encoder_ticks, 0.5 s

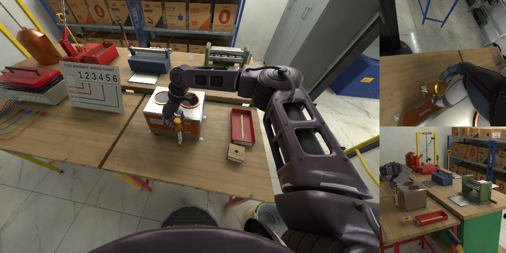R joints 95 14 -102 81 111 -68 -51, 482 45 229, 12 -28 -95, -37 88 -31, 40, tips 13 13 105, 20 65 105, 5 66 105, -8 34 55, -18 33 50. Torso joints 737. Base. Camera 127 -3 651, 61 -1 -79, -2 -100 0
3129,2206,892,2970,3314,1276,1464,40,13,13,105,20,65,105,5,66,105,-8,34,55,-18,33,50,737,0,0,2048

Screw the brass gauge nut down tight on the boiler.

3230,2072,706,2856,3528,1141,636,21,13,21,105,20,58,105,5,58,105,-8,34,55,-17,32,50,735,0,0,2048
